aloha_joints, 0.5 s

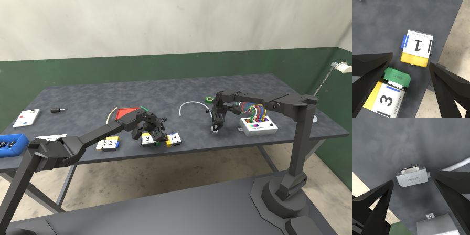R joints 16 20 95 1 65 121, 471 -349 43, 0 2 -100, 96 -27 -1, 66. L joints 52 45 52 11 55 144, 434 -61 65, 17 -47 -87, -98 -13 -12, 66. Camera -124 -16 665, 74 -14 -66, -19 -98 0
[0.910, 0.790, 0.905, 0.185, 0.954, 2.512, 1.00, 0.278, 0.340, 1.666, 0.021, 1.132, 2.118, 1.00]

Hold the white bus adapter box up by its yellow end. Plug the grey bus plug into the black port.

[0.941, 0.820, 0.917, 0.146, 0.919, 2.538, 1.00, 0.293, 0.377, 1.670, -0.007, 1.109, 2.141, 1.00]
